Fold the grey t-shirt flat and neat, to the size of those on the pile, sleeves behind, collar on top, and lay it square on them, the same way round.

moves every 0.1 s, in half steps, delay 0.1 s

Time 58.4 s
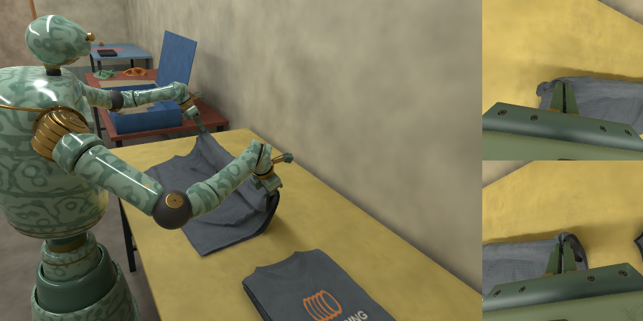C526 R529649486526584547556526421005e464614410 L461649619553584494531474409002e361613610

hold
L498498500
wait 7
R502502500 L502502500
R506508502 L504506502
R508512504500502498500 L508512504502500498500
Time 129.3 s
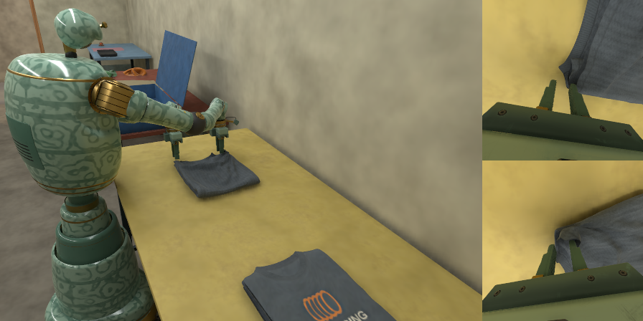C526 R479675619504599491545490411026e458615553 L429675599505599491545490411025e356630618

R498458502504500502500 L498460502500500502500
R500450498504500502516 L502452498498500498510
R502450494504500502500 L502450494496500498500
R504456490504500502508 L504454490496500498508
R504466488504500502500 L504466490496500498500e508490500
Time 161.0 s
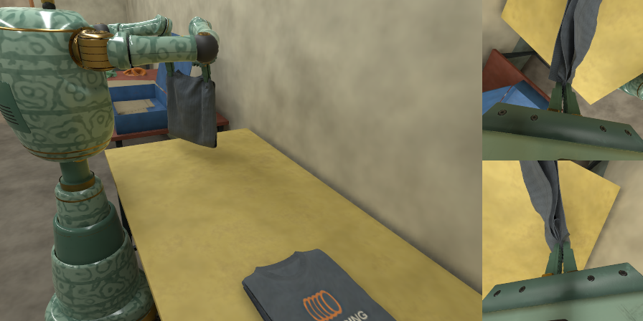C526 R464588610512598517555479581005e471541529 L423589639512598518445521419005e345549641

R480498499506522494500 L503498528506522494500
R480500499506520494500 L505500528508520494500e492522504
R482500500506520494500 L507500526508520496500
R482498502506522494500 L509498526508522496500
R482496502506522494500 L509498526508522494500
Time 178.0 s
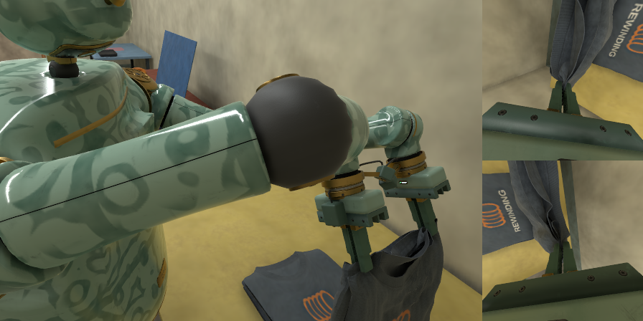C526 R553605357526587458546451426005e512529319 L596605383538586465461549578005e513582433

R481526532504502500500 L481526532504502502500
R481526532504502502500 L481528532504502502500
R479528531504502502500 L481528530504500502500
R479530531504500502500 L481528530504500502500
R481526532504500502500 L479528529
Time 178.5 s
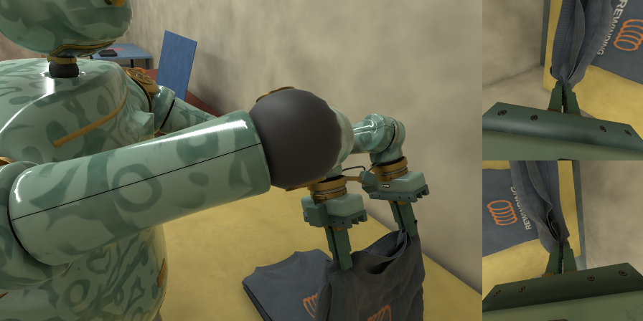C526 R548613367524589461546454424005e512534326 L591613393536588468460545580005e510589440

R479526531506502502500 L481526532504500504500
R479526533 L481526532
R479526531504500502500 L479526529504502504500
R479528531504500502500e502530516 L479526529504502504500
R481526532506500502500e504538510 L479528529504500504500
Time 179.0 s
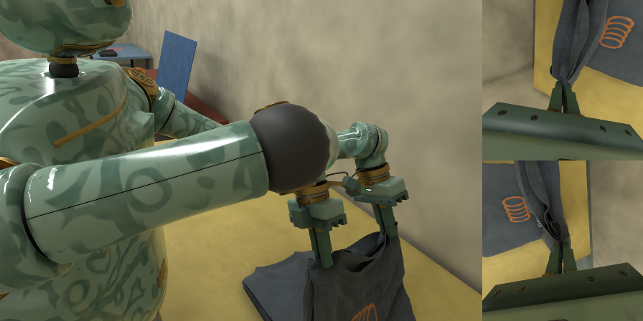C526 R543620375522591464546458422005e512540332 L586620400533590471459542581005e506595447

R481526532506500502500e502534512 L481528532504500504500
R479528529504500502500 L481526532504500504500
R479528529504500502500 L479526531
R479528531504500502500e498536518 L479528529504500502500
R481528530504500502500e498538514 L481528530504500502500
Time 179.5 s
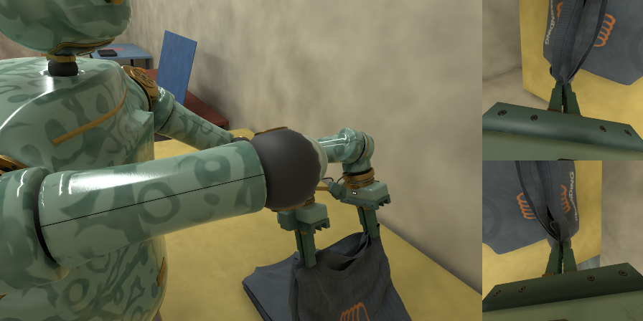C526 R538628383520592467547462421005e512549337 L581628409531591473458538582005e500599453

R483526526504500502500e498536514 L483526526504500502500
R485522524504500502500e496532512 L485522524504500502500
R487520522e496534510 L487518520504500502500
R488516518504500500500e498528508 L488516518
R492512512 L490514514
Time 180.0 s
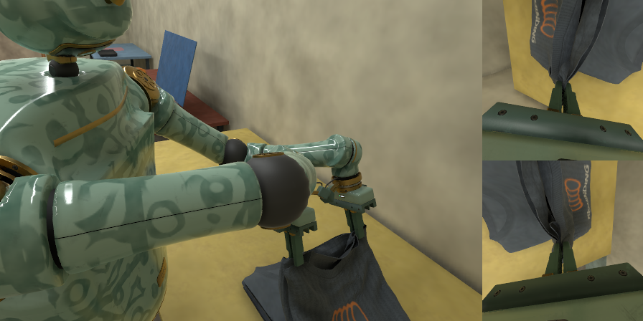C526 R533635391518594470548465420005e511558340 L576635416529593477457534583005e496603458

R494506508 L496506508
R496504504 L496504504502500502500
hold
hold
hold
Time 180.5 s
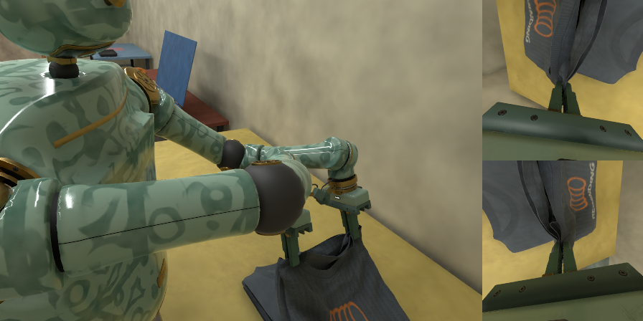C526 R533636392518594471548466419005e510559341 L576636417528593477456534583005e496603458

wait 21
R500500498 L500498498 B500501500
R500500494 L502498494 B499502500
R502498492 L502498492 B498504500
R504498490 L502498490 B497505500
R504498488 L504498488 B497506500
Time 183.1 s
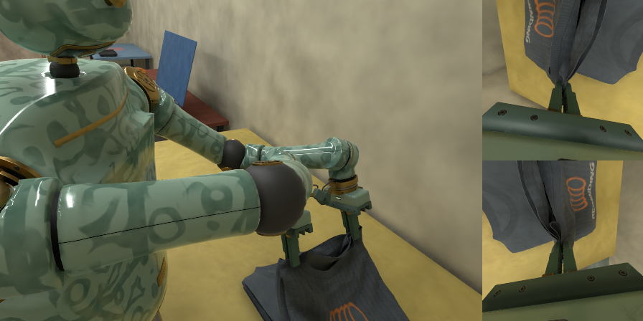C526 R533636392518594471548466419005e510559341 L576636417528593477456534583005e496602458

R506498486 L508498486 B496507500
R508498482 L508498482 B495508500
R509500480 L509500480 B495509500
R509498480 L509498478500500498500 B495511500
R511498478 L511498478 B494512500
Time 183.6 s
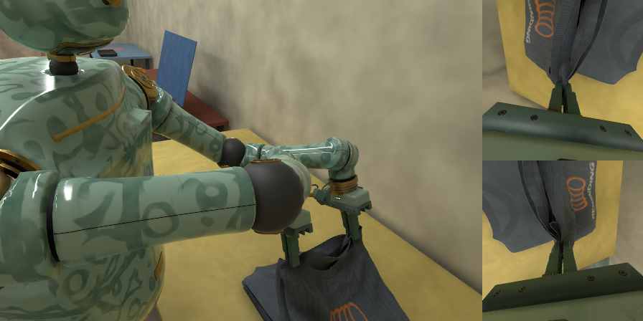C526 R533636391518594471548466419005e509558341 L576636417528593477456534583005e496601459

R511498476 L513498476 B494512500
R513498474 L511498476 B494512500
R513500472 L511500472 B493513500
R513500472 L513500472 B492514500
R513498472 L513498472 B492514500
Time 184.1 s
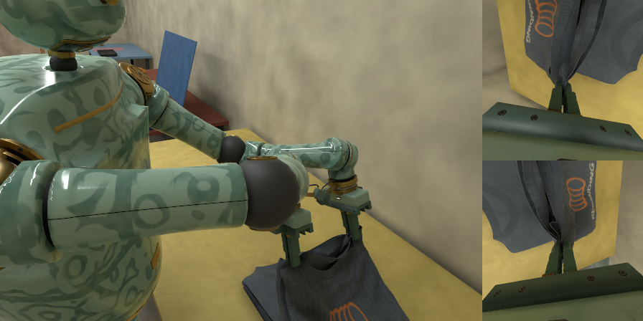C526 R533636391518594471548466419005e508557342 L576637417529593477457534583005e496599460

R513498470 L513498472 B493514500
R515498470 L515498468 B493515500
R515500470 L515498470 B493515500
R513500472 L515498472 B492514500
R513498472 L513498472 B492514500
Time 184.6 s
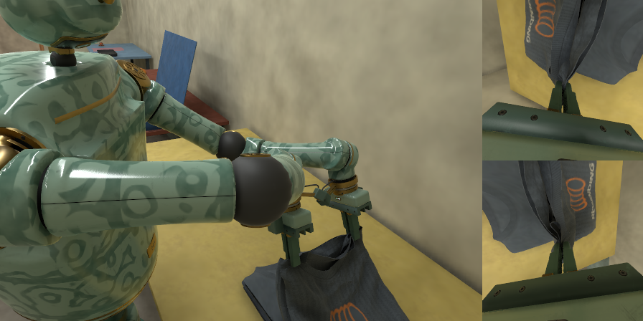C526 R533636392518594471548466419005e505557343 L576636417529593477457534583005e495596460

R513498470 L511498472 B493514500
R513498472 L513498472 B493513500
R513500474 L515500474 B493513500
R511498476 L513498474 B494512500
R509498478 L509498478 B494511500
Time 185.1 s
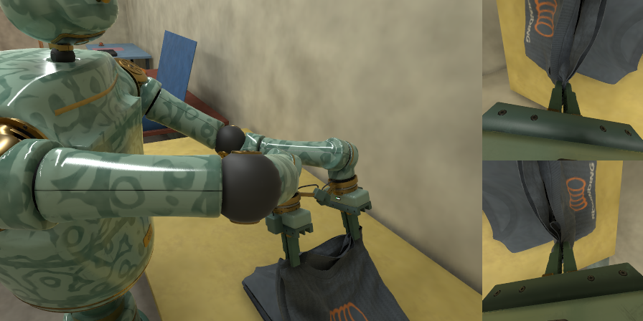C526 R533636392518594471548466419005e502557344 L576637417529593477457534583005e495591460

R511500478 L509498480 B494511500
R511500480 L509498480 B495510500
R506498484 L508498484 B496509500
R506498484 L506498484 B496507500
R506498486 L506498486 B497506499
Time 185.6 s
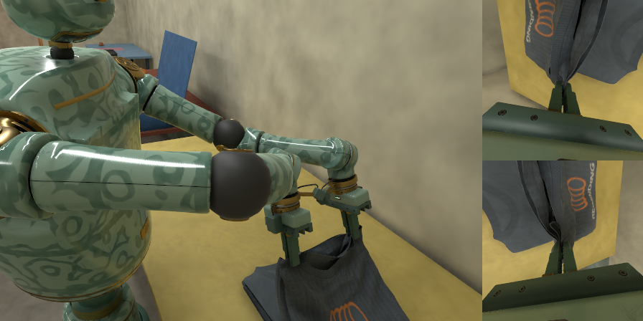C526 R533636392518594471548466419005e499557345 L576637417529593477457534583005e494587459

R502498490 L504498488 B497505500
R502500492 L502500494 B498504500
R502500496 L500498496 B499503500
hold
R500498498
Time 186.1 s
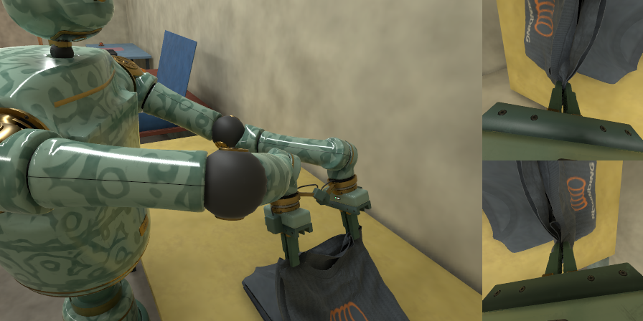C526 R533636392518594471548466419005e498557345 L576636417529593477457534583005e494585459

hold
hold
hold
hold
hold
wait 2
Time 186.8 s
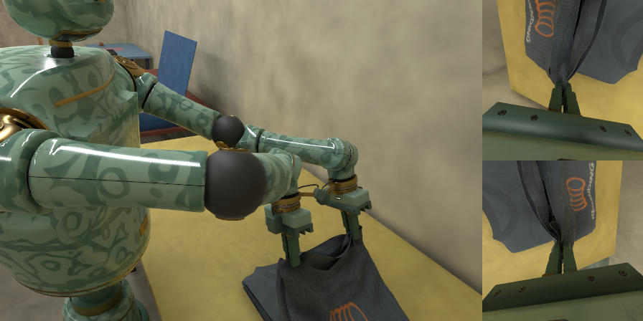C526 R533636392518594471548466419005e498557345 L576636417529593477457534583005e494585459

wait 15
R496502504500502500500 L498502504
R492506508 L496504508
R490510514498502500500 L492508512498500500500
R490512518 L490512516498500498500
R487516522498500498500 L485518522498502498500
R483522524498500498500 L483522526496502498500
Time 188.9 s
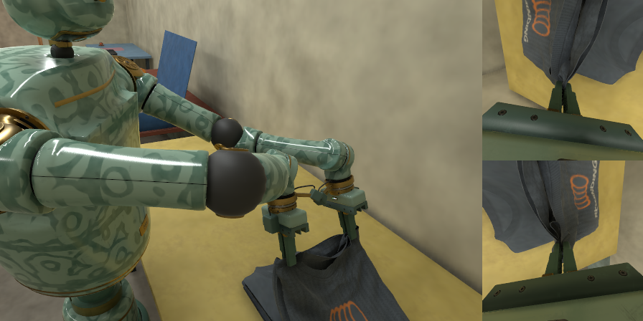C526 R531639395518594469547465419005e498559350 L575639420530592476457535583005e492591464

R481526528496500498500 L483524528
R481528530496500498500 L481528530496500498500
R481528528496500496500 L481530528496502498500
R481530528 L481532528496502498500
R481532528496500498500 L481530526496500498500
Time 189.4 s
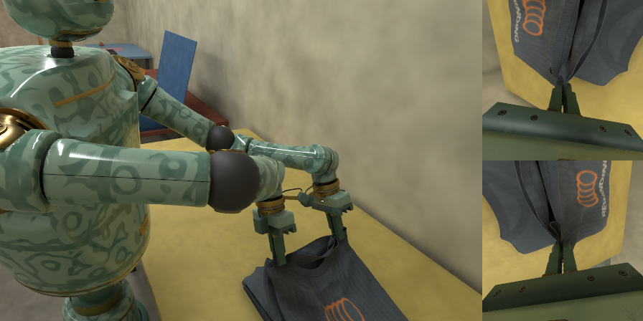C526 R526648403520592466546460421005e497564359 L569648429531591472459540582005e486600473

R481534526496500498500 L481532526496500498500
R483534524496500496500 L481534526496502498500
R483534524 L483536524496502498500
R483536522496500498500e483538534 L483536522496500498500
R483536522494500496500e477548529 L483536522496500496500
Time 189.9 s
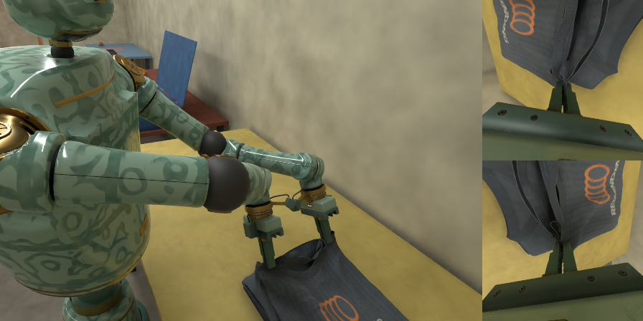C526 R522656409522590462545457422005e493573369 L565656435533589468460544581005e480607480

R483534522496500496500e477550527 L485534522496502496500
R486530518496500496500e475544521 L488530518494502496500
R490526514496500498500e477538519 L490526514
R492520512496500498500e479530519 L492520512496500498500
R494514508e486522514 L494514510
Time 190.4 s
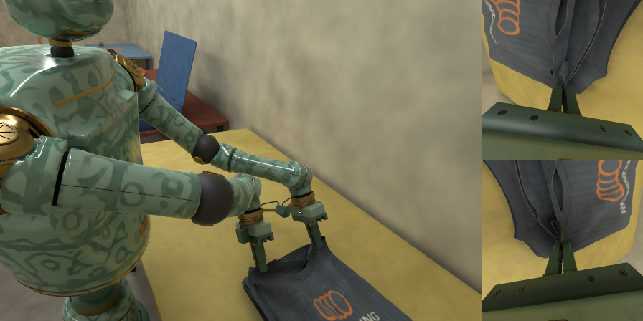C526 R518665414524588458544452424005e486585376 L562665440535587464462548579005e474611484

R496510506498500498500e488516510 L494510506498500498500
R496506502e492510506
Re498504500
hold
hold
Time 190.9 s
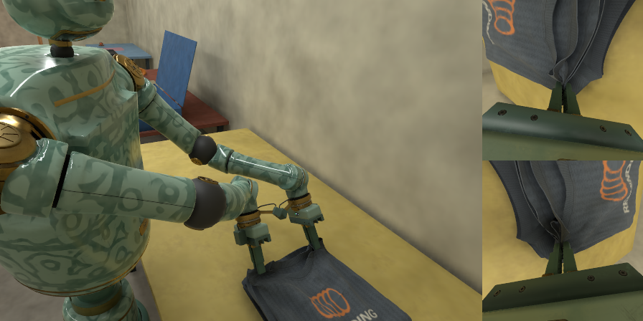C526 R518667415525587457544450425005e485587377 L561667441536586463462550578005e473611485

hold
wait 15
L498500502
R498504502 L498504504
R496508506 L498508506
R494510508 L496510506
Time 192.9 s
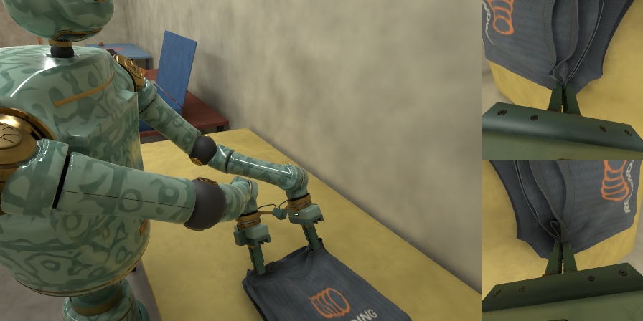C526 R517668416525587457544450425005e484588378 L561668441536586463462550578005e473611485

R496510508500500498521 L494510508500500500521
R496508508 L494508508
R496506508500500500500 L496506508
R496504508e490514506 L496504508
R494504508e488516504 L494504508
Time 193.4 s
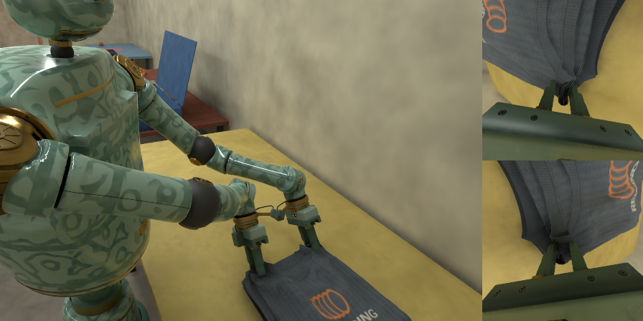C526 R516670418525587457543450425026e481590381 L560670444536586463462550578026e472612486

R496504506502500500500 L496504506502500502500
R496502506504500502500 L498502504504500502500
R494504508510500506500 L496502506508500504500
R494502512514500508500 L492500512514498508500
R494500514518500508500 L492500516518496510500
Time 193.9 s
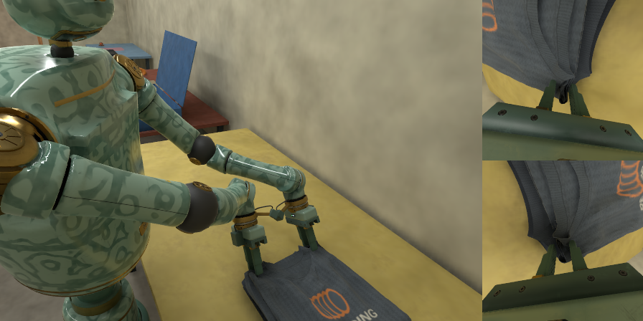C526 R515671420522590462545457422026e481591379 L559671446533589469460543581026e473611486

R492500516520500511500 L492502516520496511500
R492502516520500513500 L492502514520498511500
R492502516520500513500 L492500516518498512500
R492502516518500510500 L490502518518498512500
R492502516516500508500 L492500516516498508500
